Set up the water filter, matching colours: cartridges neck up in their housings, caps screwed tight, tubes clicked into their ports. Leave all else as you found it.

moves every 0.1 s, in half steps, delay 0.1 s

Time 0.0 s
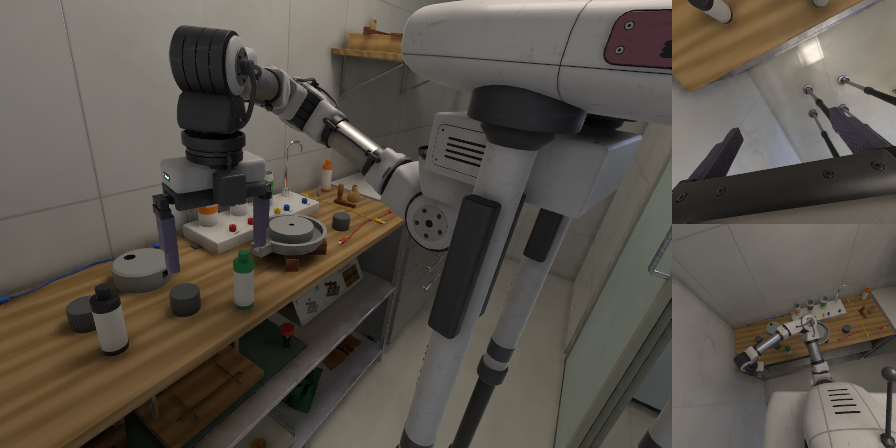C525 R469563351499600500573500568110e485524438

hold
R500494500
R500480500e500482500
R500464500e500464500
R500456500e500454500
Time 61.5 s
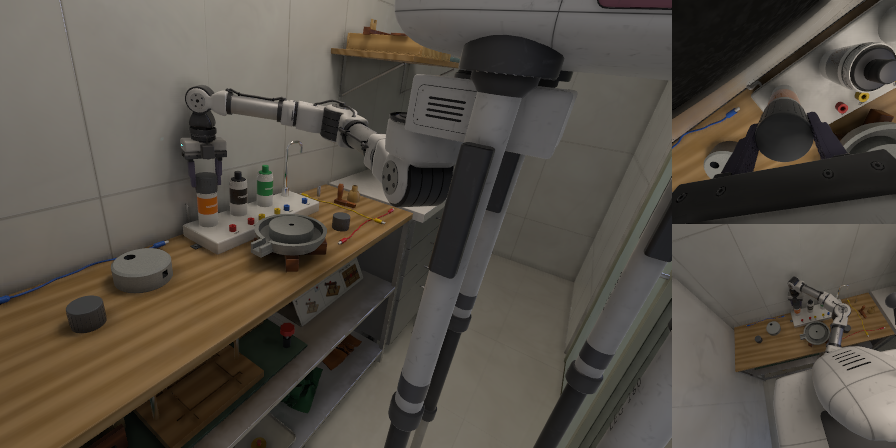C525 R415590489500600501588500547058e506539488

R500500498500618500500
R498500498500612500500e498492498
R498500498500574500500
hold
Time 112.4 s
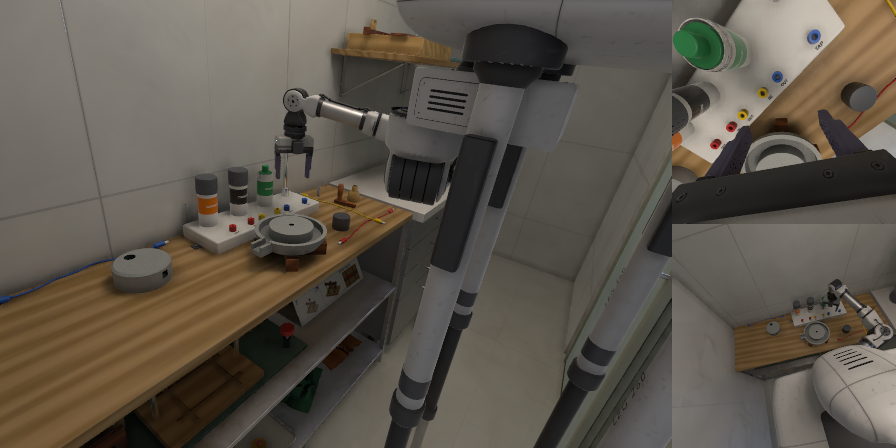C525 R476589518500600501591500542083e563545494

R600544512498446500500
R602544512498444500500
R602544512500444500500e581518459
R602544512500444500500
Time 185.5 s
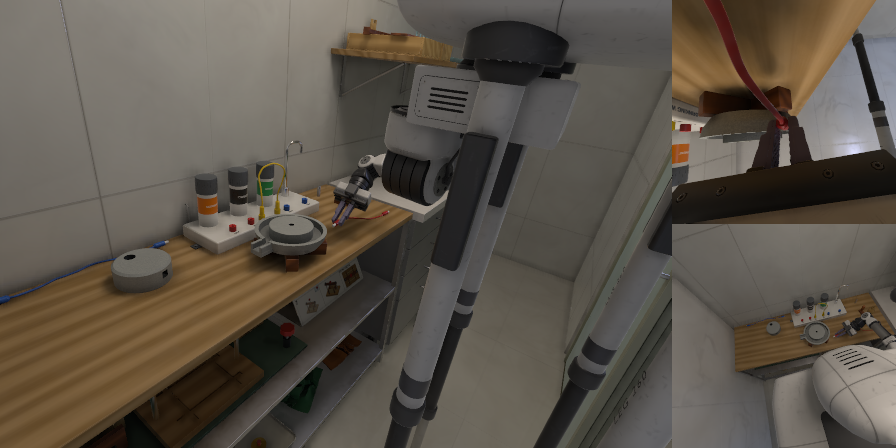C525 R510610490459558430590513458012e599547476

R419450453535468537500e492502506
R407472458549466537500e484500512
R407486468561470533500e482488514
R412492480568472527500e474470518
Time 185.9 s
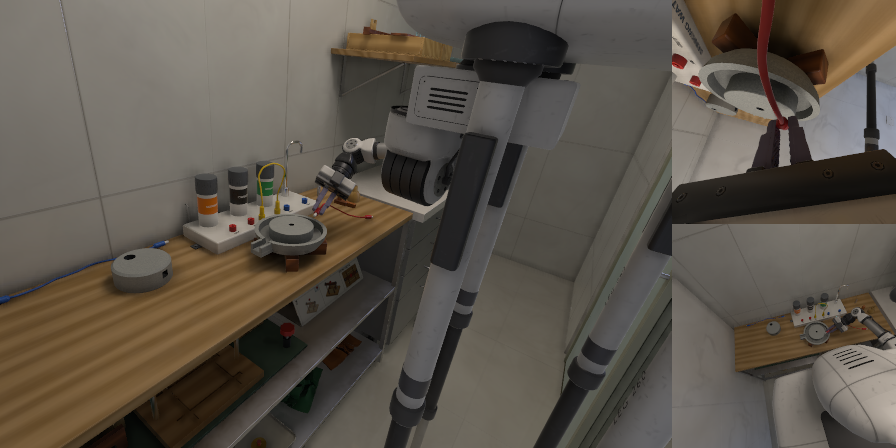C525 R492601481459569441589545491012e597544478

R416494490572474519500e466450523
R420494499574478513500e454428525
R422494507576480509500
R422492517576482501500
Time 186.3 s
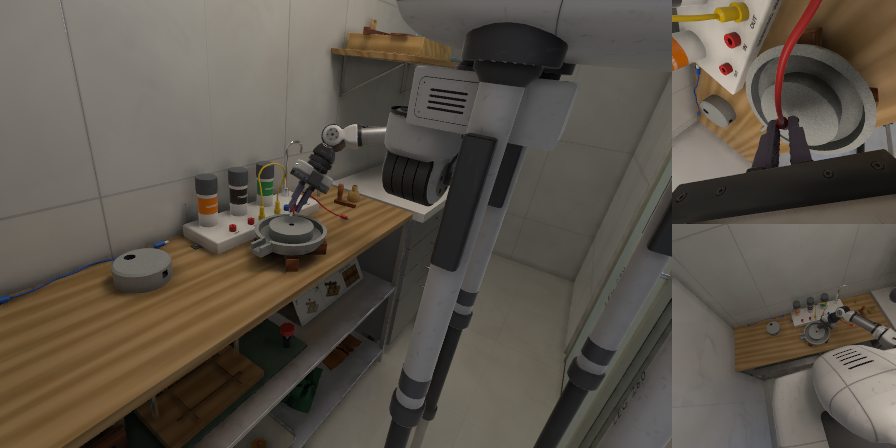C525 R475599480458587474582549531012e588531483

R418494525576488495500
R413500536576500487500e369430536
R409508546574514485500e349488543
R409526556570526485500e335522543
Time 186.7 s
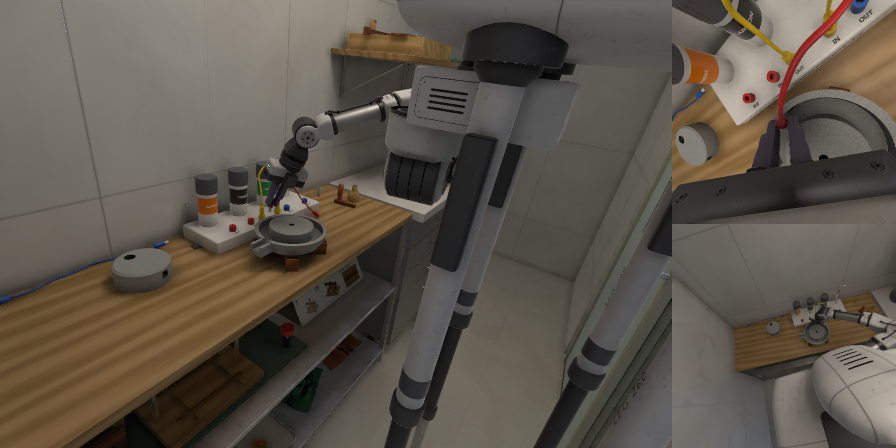C525 R460599484464592514582524552012e571517487

R419542557562528487500e328526527
R447544541544520491500e372520512
R474538524524512496500
R496522512
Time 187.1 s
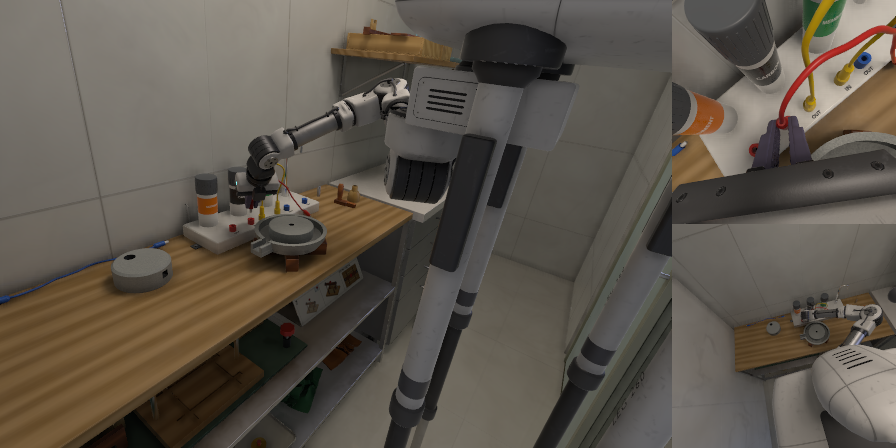C525 R446606493474582551590501544012e540521493

R500510506
R502502502
hold
hold
R506476500500502502500
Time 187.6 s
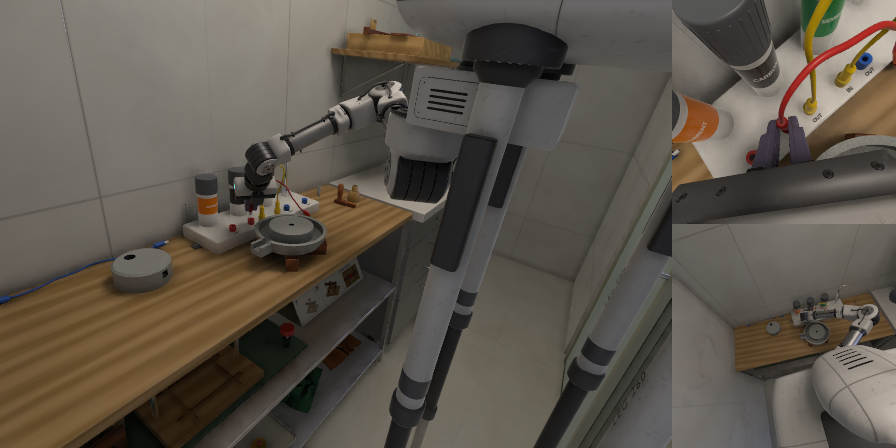C525 R446608494475582552590500543012e537523494

R510446500498504502500
R514416498498506504500e540470493
R516402500496506506500e550478493
R520396500496506506500e556476491
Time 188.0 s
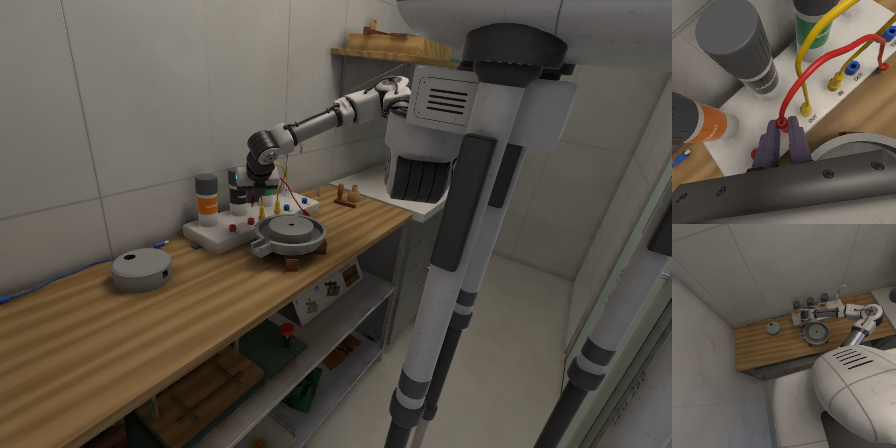C525 R447599494475582552591502541012e541519493

R524394500496508508500e556496495
R536402499494514512500
R550416501490520518500
R562442505486524526500
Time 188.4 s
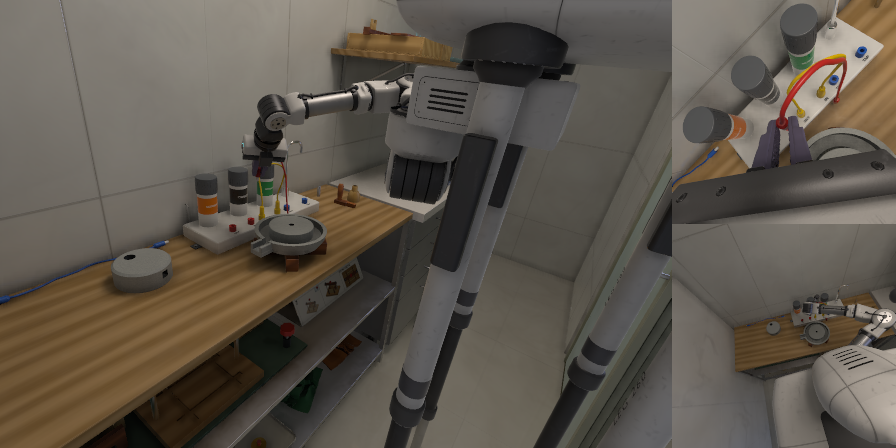C525 R453578494473582551593509535012e554517492

R570466507485530530500
R568480513483532532500e604536476
R562482517483532532500e595534470
R556482521481532532500
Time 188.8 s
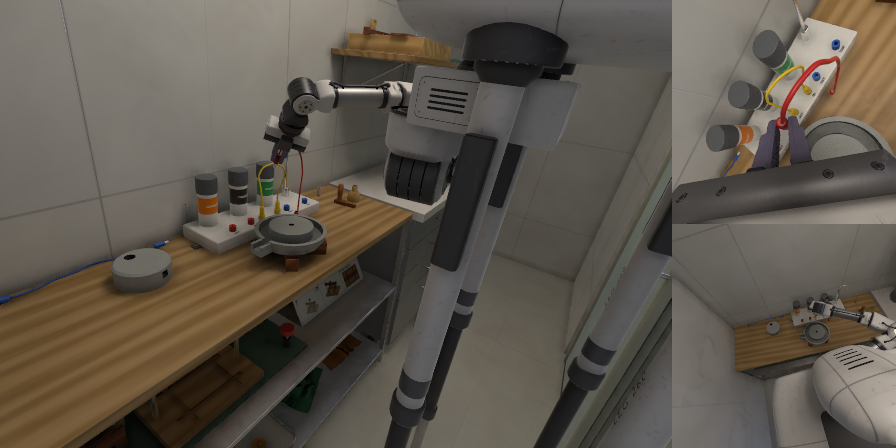C525 R466569495467581548594530514012e574521488

R550482525483532532500
R538486525484528526500
R528490521488520520500
R514494512494512512500
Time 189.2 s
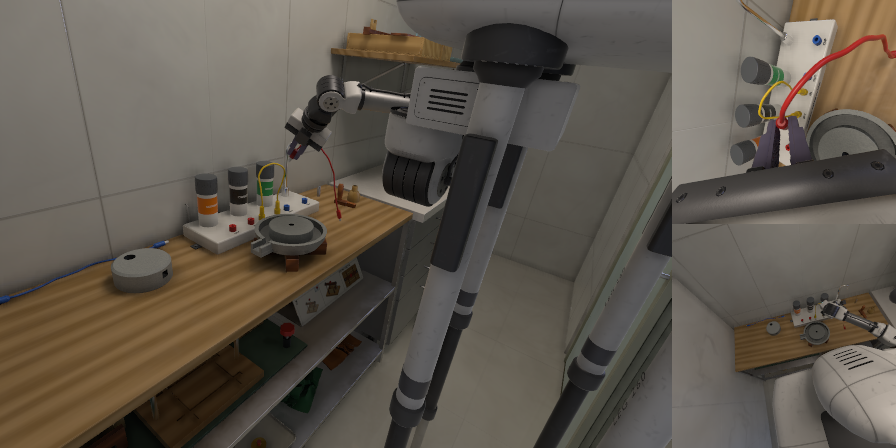C525 R477565500459579546585551488012e591531481

R506498504
hold
hold
hold
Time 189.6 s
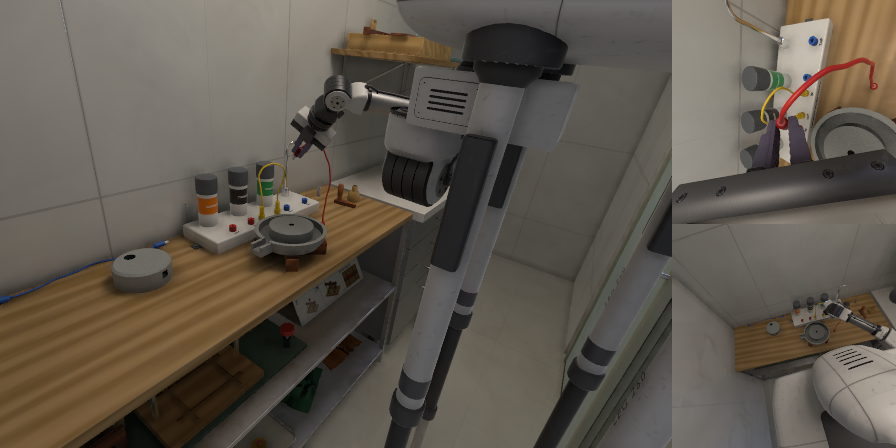C525 R478565501458578546582554484012e592532480

hold
hold
hold
hold
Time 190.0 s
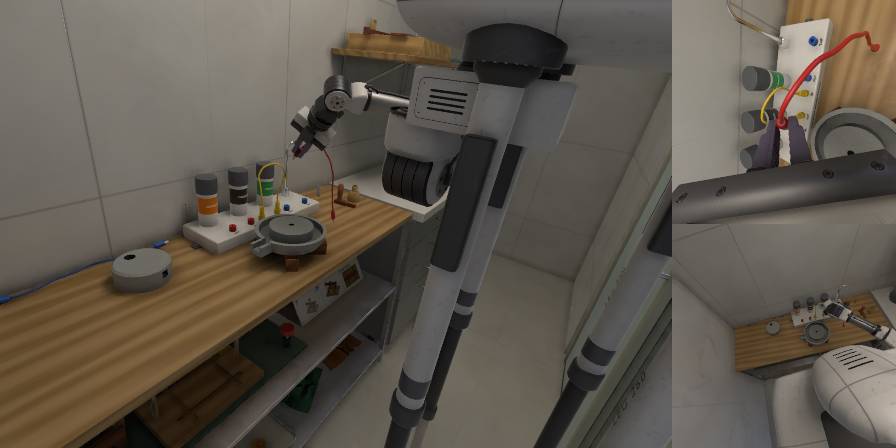C525 R478565501458578546583554484012e592532480

hold
hold
hold
hold
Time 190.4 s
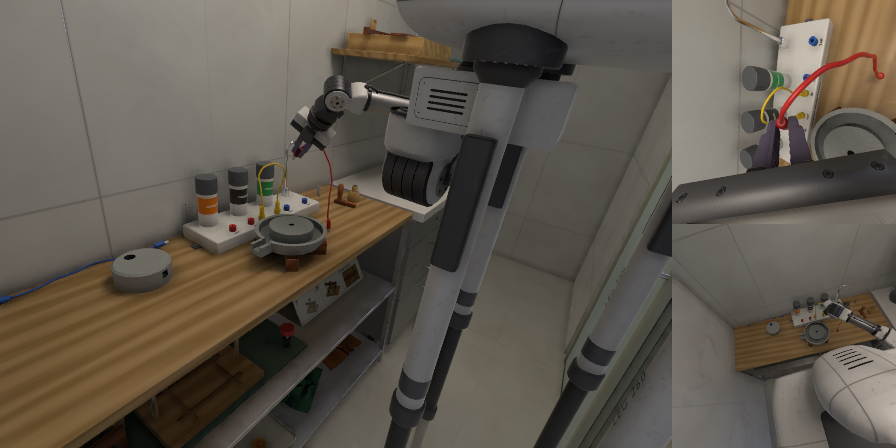C525 R478565501458578546583554484012e592532480

hold
hold
hold
hold
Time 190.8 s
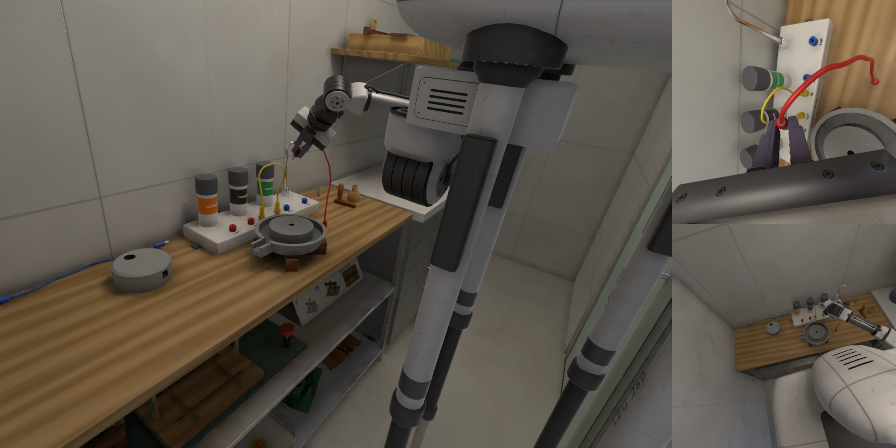C525 R478565501458578546583554484012e592532480

hold
hold
hold
hold
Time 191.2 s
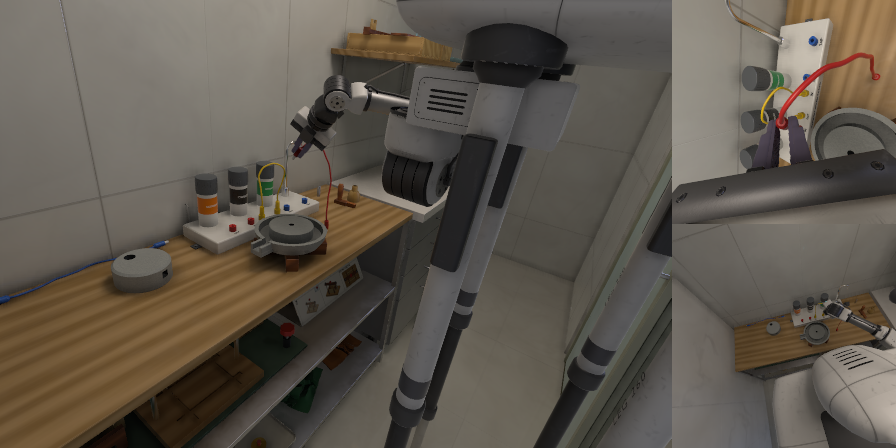C525 R478565501458578546583554484012e592532480

hold
hold
hold
hold
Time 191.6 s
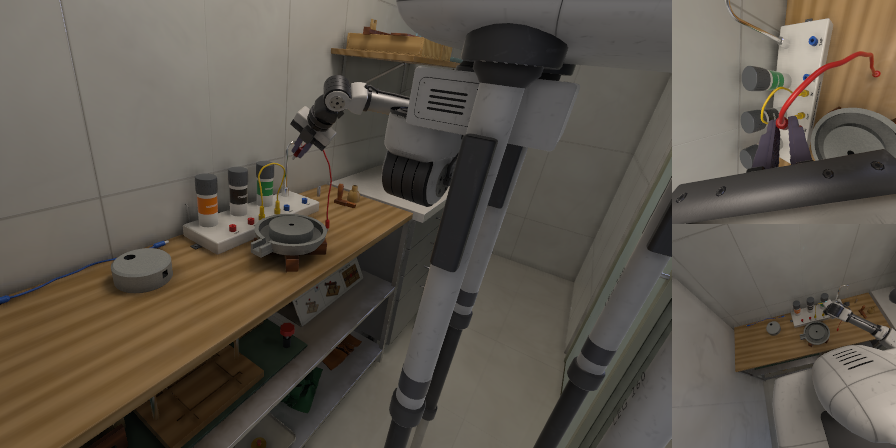C525 R478565501458578546583554484012e592532480

hold
hold
hold
hold
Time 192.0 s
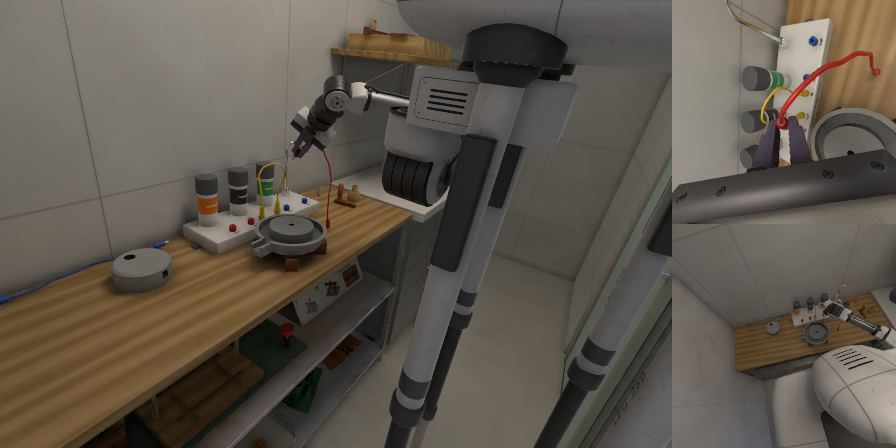C525 R478565501458578546583554484012e592532480

hold
hold
hold
hold
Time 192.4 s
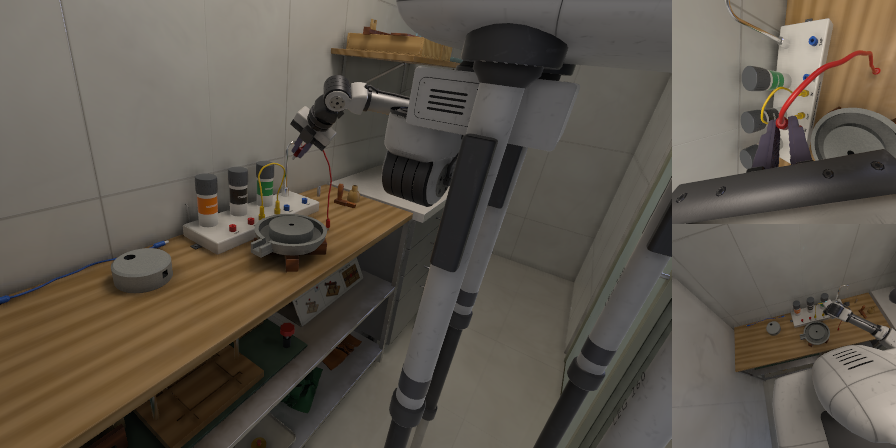C525 R478565501458578546583554484012e592532480

hold
R498528500e498510502
R492554500500500498500e494520508
R480566496502498492500e468514521
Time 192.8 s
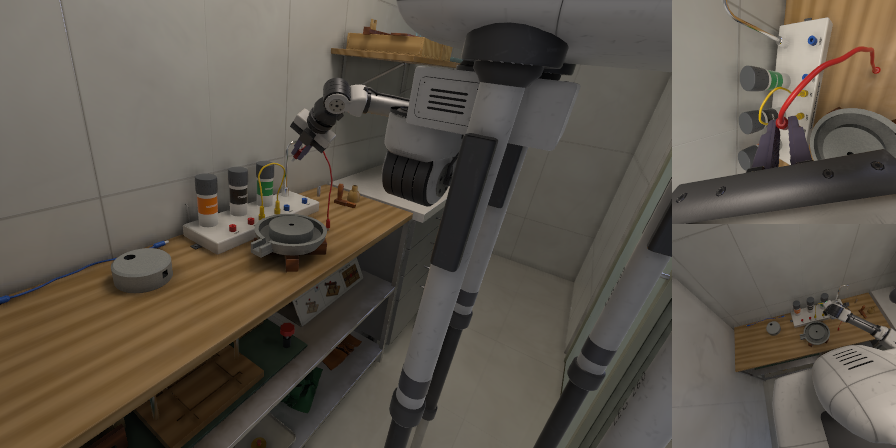C525 R478568501458578546583554484012e592532480

R464550493504498484500e439490535
R448504489505500472500e397444546
R436460485507500464500e365410542
R428440483509500460500e349400531
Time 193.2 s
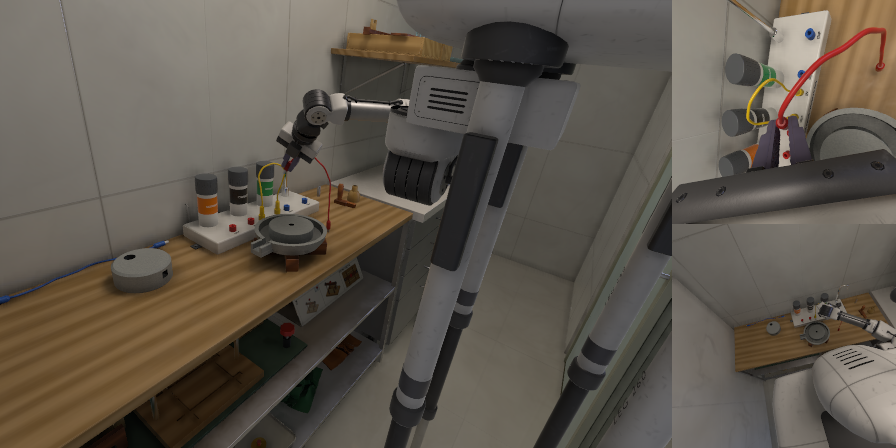C525 R470574500469582548589543486012e581530487

R428450481509500460500e346412515
R428480483509500460500
R432516483509500462500
R448562487507500472500
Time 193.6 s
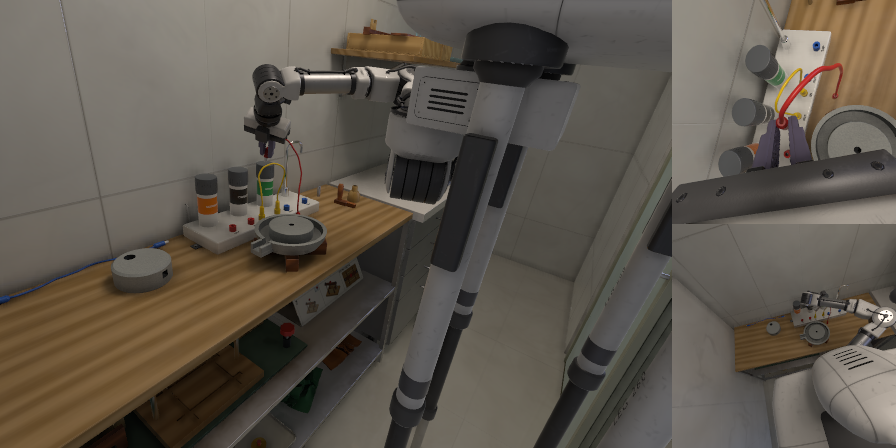C525 R455567496492584554598517488012e550513491

R466596491504500482500e420532507
R482614494502500488500e442546509
R486616496502500492500e452552509
R486618496502498492500e452560507
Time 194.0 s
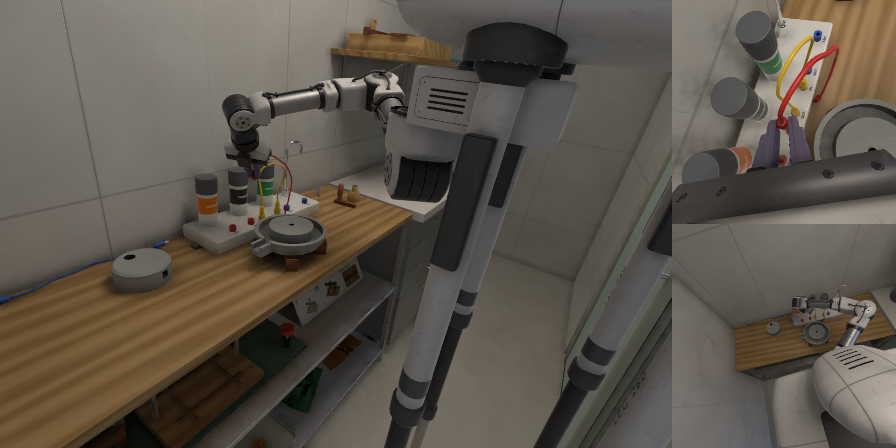C525 R448588495504582557599504488012e529520492

R486614496502498492500e454560505
R492588496e468548503
R496556498e484534502
R500524500500500500500e492516500
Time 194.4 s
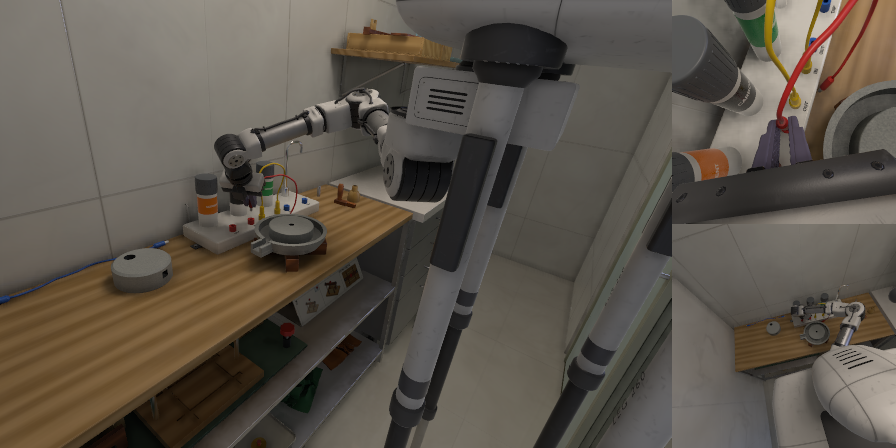C525 R446606494507581558599500488012e522530493

R500508500e498502500
hold
hold
R512478498496500506500
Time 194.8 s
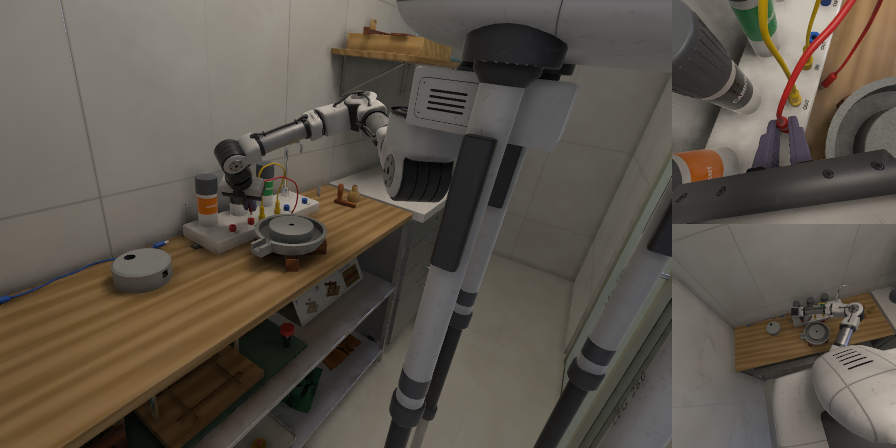C525 R446608494507581558599500488012e521530493

R526456494492500512500
R542432491490498520500
R548420489488498522500e608462504
R552412489486498524500e618460496
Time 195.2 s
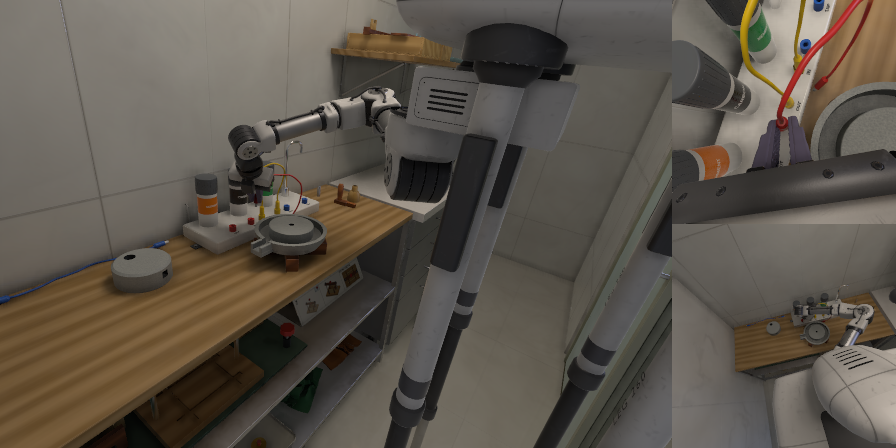C525 R453596492496585552599511489012e537525494

R552410489484498522500e620470490
R552410489482496520500e622478484
R552410487482494518500e616486478
R552410485482490516500e608494472
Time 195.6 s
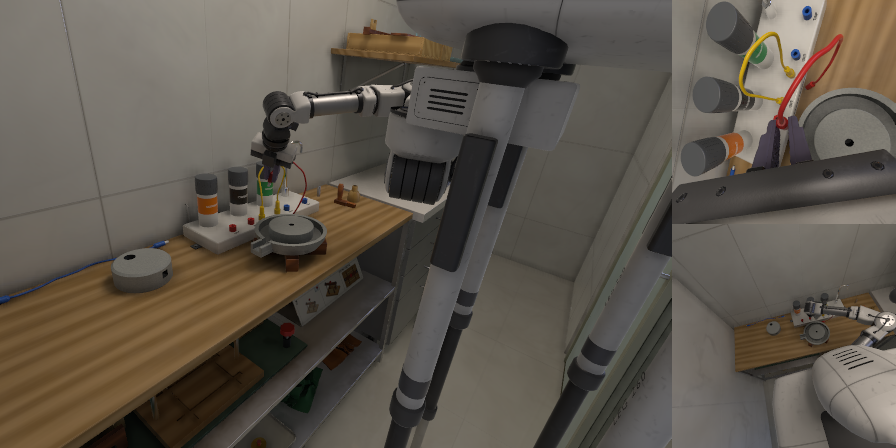C525 R462580490484589543597523490012e556520492

R552410483480488512500e598504472
R554410483478486510500e585508470
R554410481476486506500e574510473
R554410479476484504500e560510475
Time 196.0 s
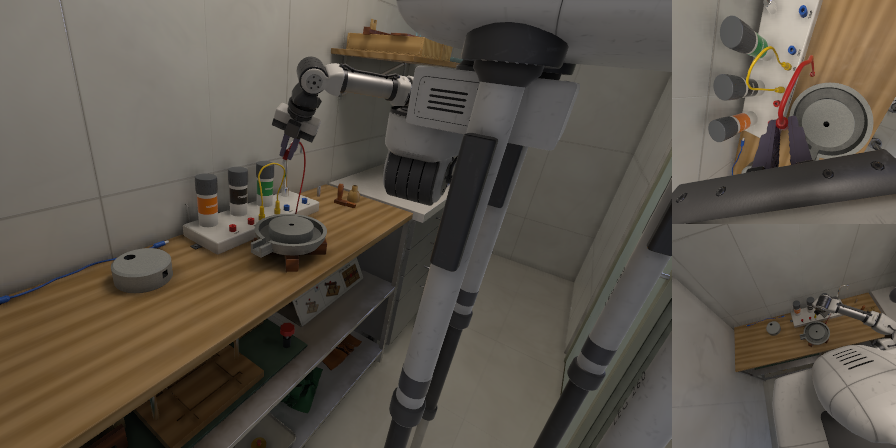C525 R473562487472592529595530494012e576520487

R552412475476480502500e544508479
R549422465480468494500
R545436455484458486500
R535452449490452480500
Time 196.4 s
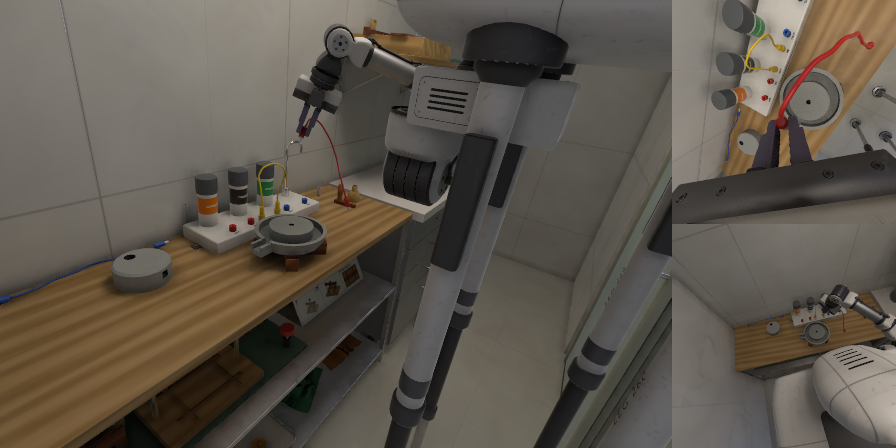C525 R485543479471595508595528510012e586521482

R527466448494450476500e472474507
R519476446500450474500e474448496
R513480446502450474500e470440495
R503484444506452476500e456448501
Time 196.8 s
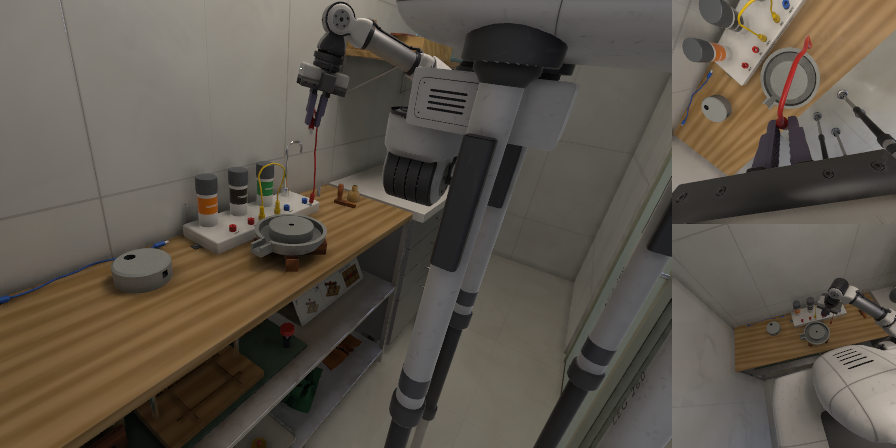C525 R490538469487599500590512542012e581513482

R493488444510452478500e440458509
R479494442516454478500
R467496441520454480500
R457502441524456484500
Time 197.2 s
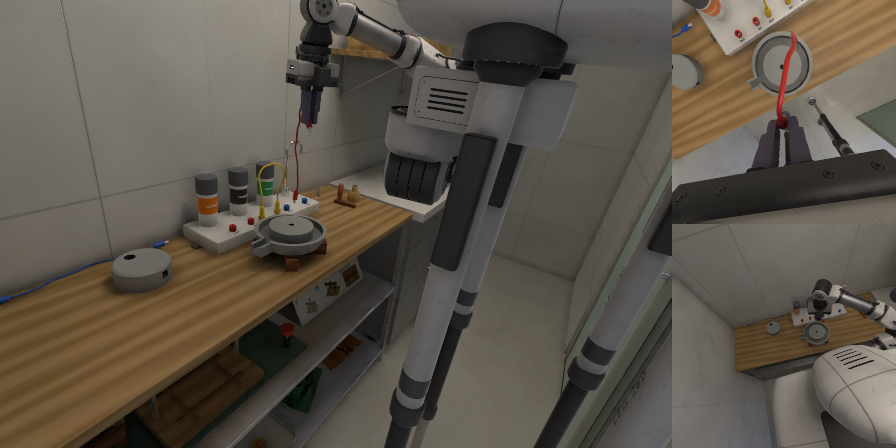C525 R486536457501600507572494569012e567504484

R451506443528456487500e394464504
R443512447530456491500e394466498
R435518451530456497500e400464488
R427524455530458503500e406470486
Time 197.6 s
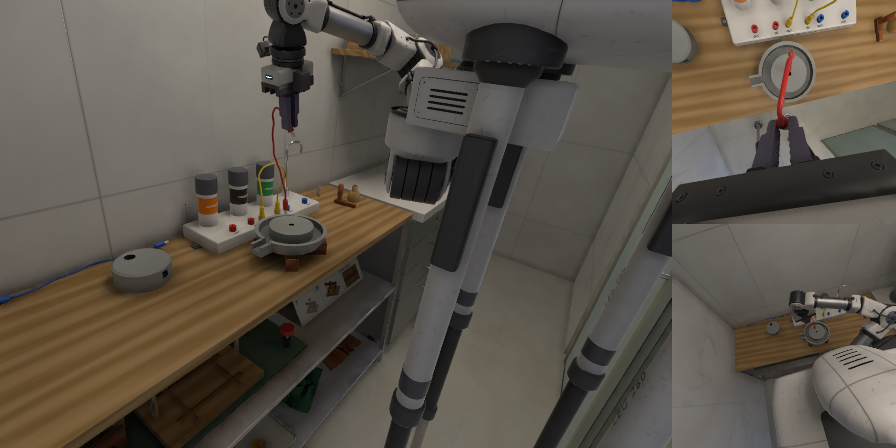C525 R475538446503596528547474584012e546496483

R423530459532458509500e406488490
R417540465532458515500e402514500
R413550472530460521500e406530504
R414560482526464526500
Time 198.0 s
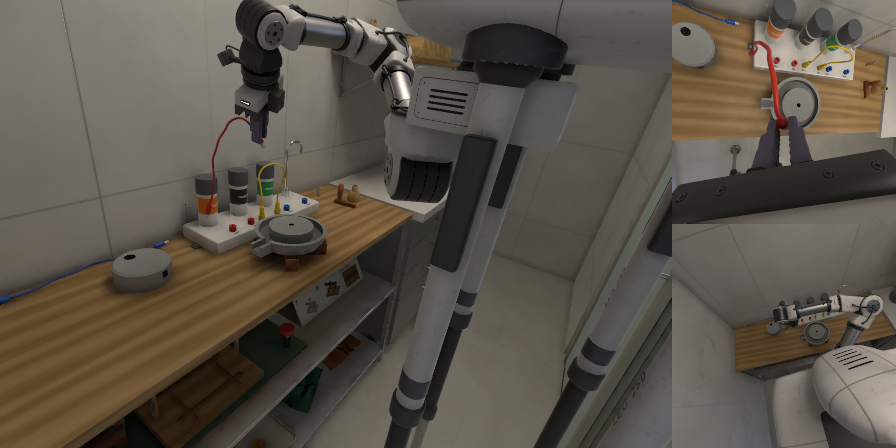C525 R459546439483587547525458587012e526497482

R418570491521468530500e444548513
R428580505515472530500e460572525
R438586519511478530500
R455588537504486526500
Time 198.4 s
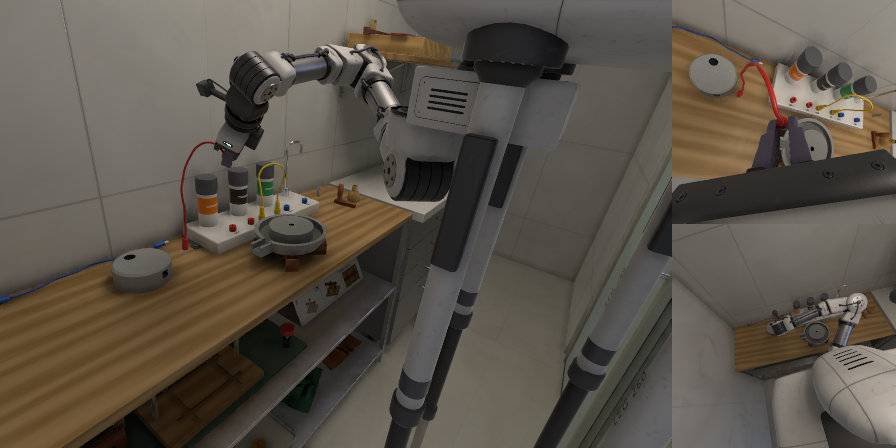C525 R445559438461576551517451586012e518504484

R473586552498492520500
R491582566492498514500
R503578576490502508500e577556533
R511576580488504504500e584550526
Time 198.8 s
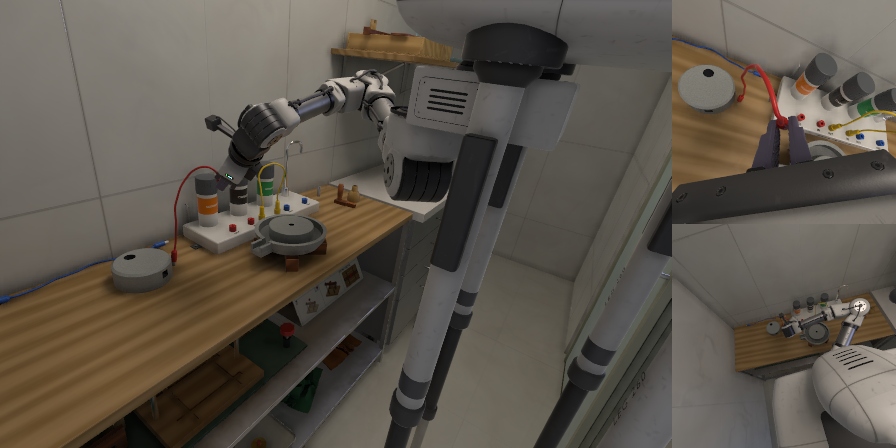C525 R440578451449571547519456588012e527520492

R513574580488506504500e582550521
R513572580488506504500e582552517
R513570580488506504500
R513562580482506504500
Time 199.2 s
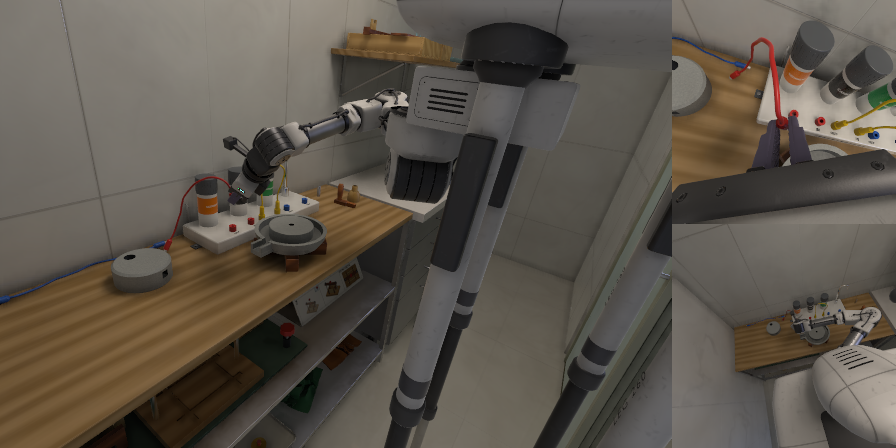C525 R442590465448574544523462590012e539528495

R513552580476508504500
R513538580472508507500e582532493
R513532578468506507500e574522489
R513526578466506509500e570520487
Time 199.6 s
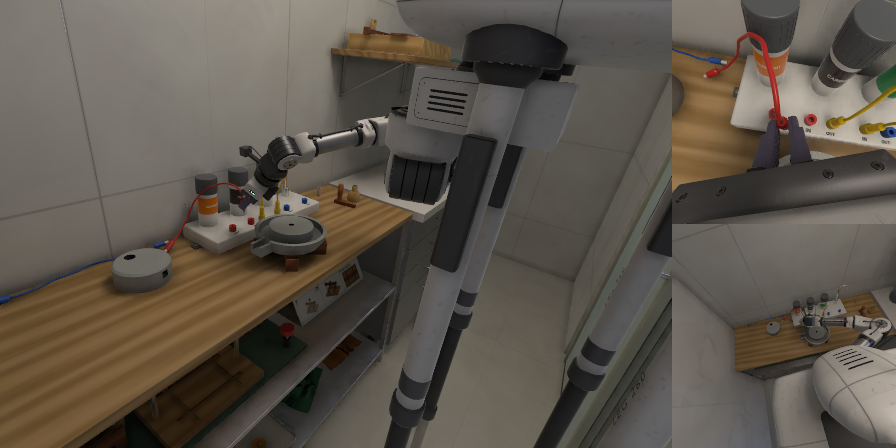C525 R445600481448578534528479594012e556537495

R511524574468506509500
R509528552476506504500
R503528528486504502500
R500518510
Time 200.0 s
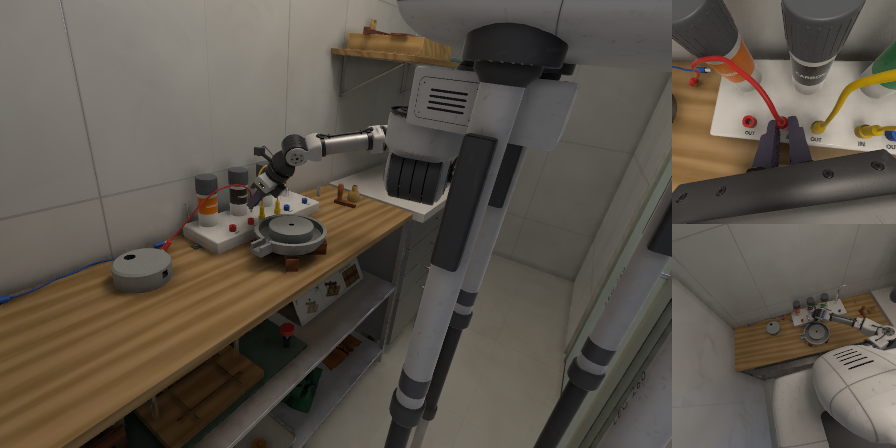C525 R446607494446582519533500595012e567542493

hold
hold
R500500498
hold
hold
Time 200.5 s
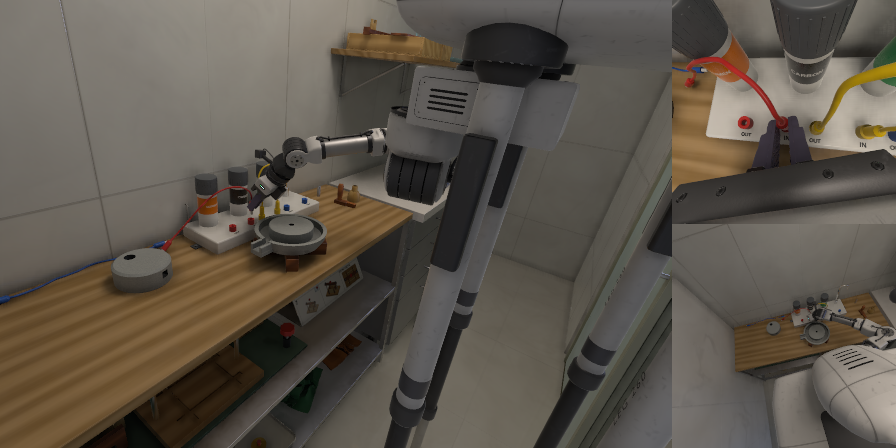C525 R447607494446582519533500594012e567543493

R500506500
R500512500500500498500
R498518500
R498518500500500498500
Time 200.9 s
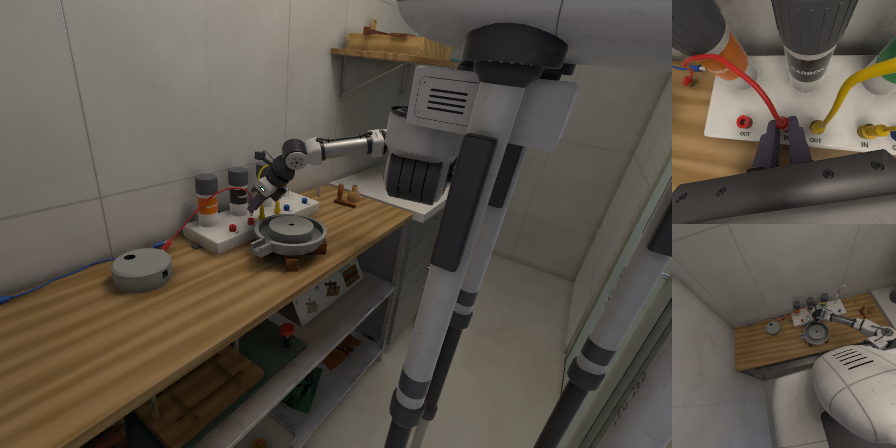C525 R446609494446582519533500594012e566544493

R500518500
R502516500
R500514500
R500512500
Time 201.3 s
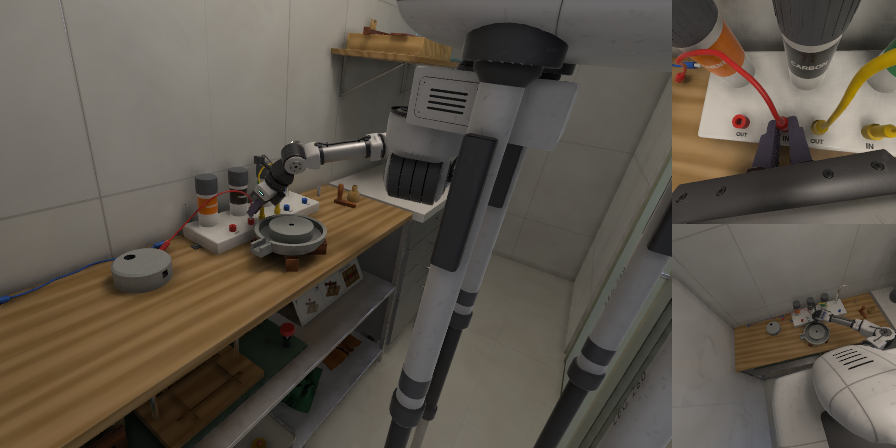C525 R446612494446582519533499594012e566546493

R502512500
hold
hold
hold
R502514498
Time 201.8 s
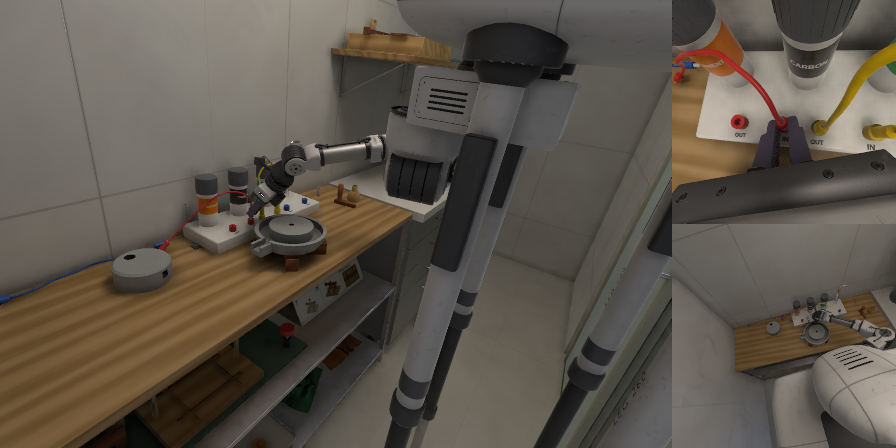C525 R446613494446582519533499594012e566547493

R502522498
R502528498e496504502
R502534500e494504502
R502538500e494510502
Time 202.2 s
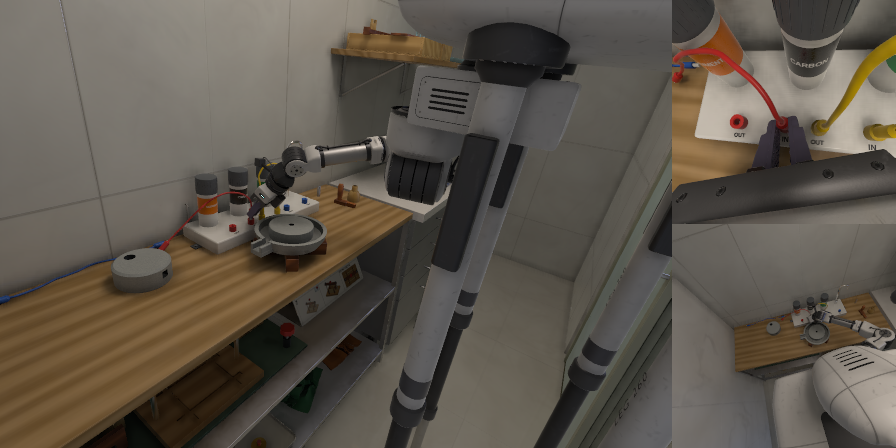C525 R446613494445581520533499594012e567548493

R502540500
R502538500
hold
R502528500496500492500
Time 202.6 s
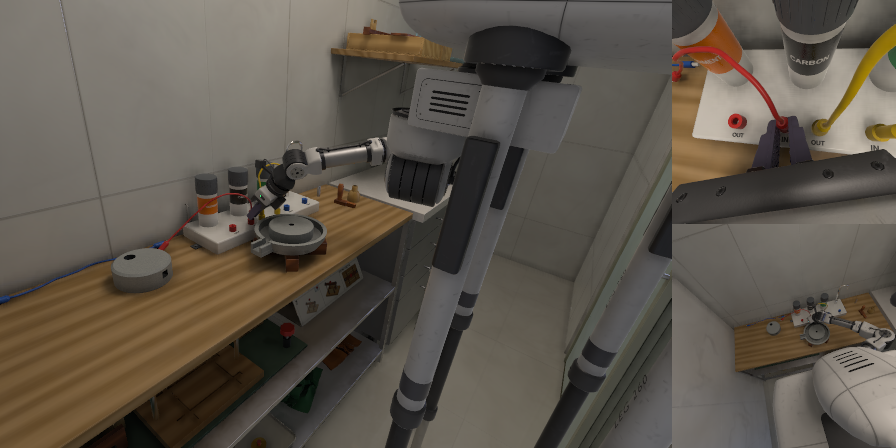C525 R446614494444580520533499595012e567548493

R502518498
R502508498
R502500498
R502498498
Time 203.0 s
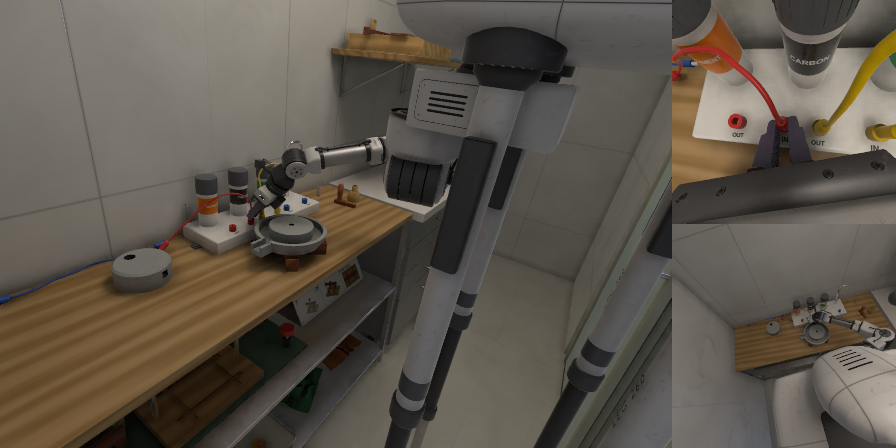C525 R446614494445581519533499595012e566548493

hold
hold
R500500500500500500500
hold
hold
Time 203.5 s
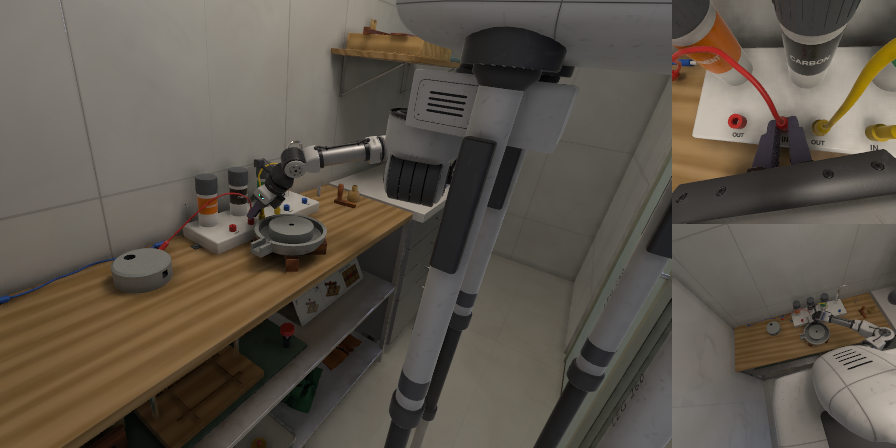C525 R446614494446582519533499595012e566547493

hold
R500500500500500500516
hold
hold
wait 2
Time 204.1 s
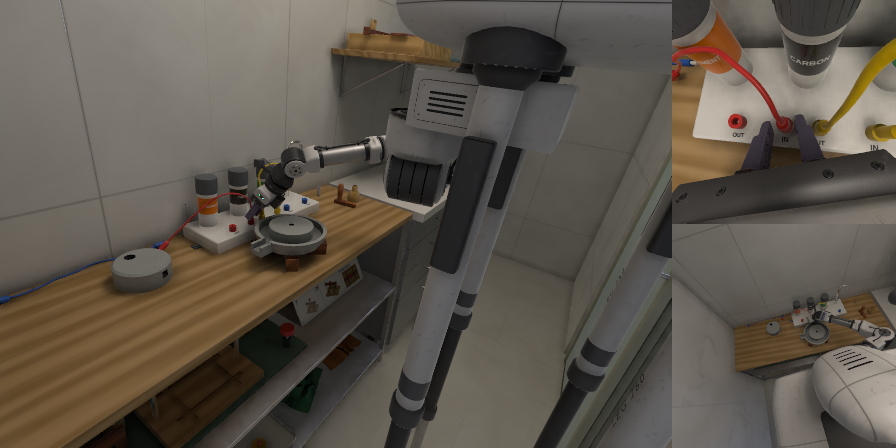C525 R446614494446582519533499595028e566547493

hold
R504494498
R510478496498500498500
R518462488496504498497
R521450468488514498500
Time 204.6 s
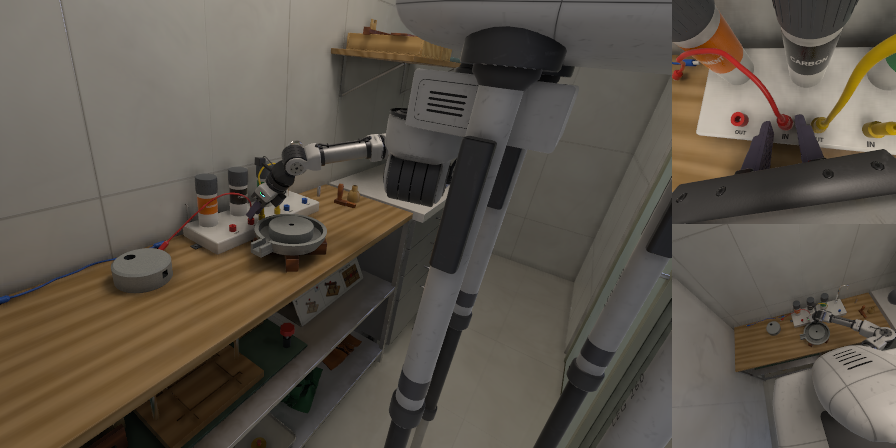C525 R448610493447583519533500594028e568545493

R521452440476526498500
R514460416462540499500
R504474404454550497500
R490486404452554495500e452508513
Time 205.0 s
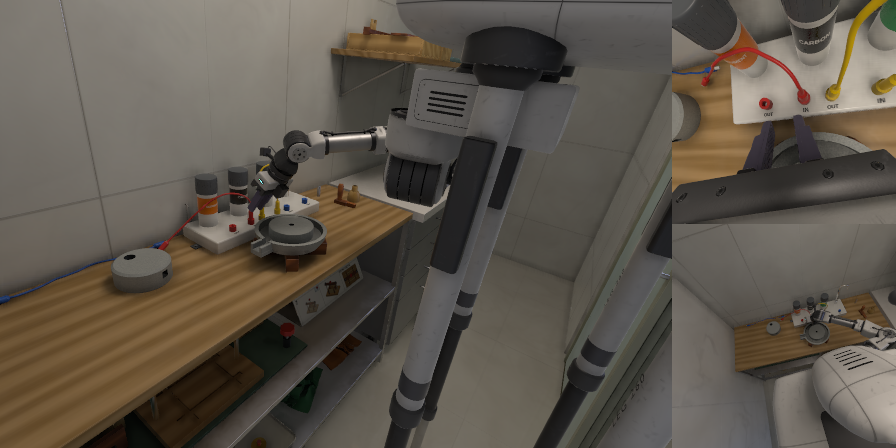C525 R451603481451586513552517584025e569543492

R472496414454556493500e434508517
R455508427456558491500e416520518
R439518439456560489500e402536514
R423528453458560489500e388536506
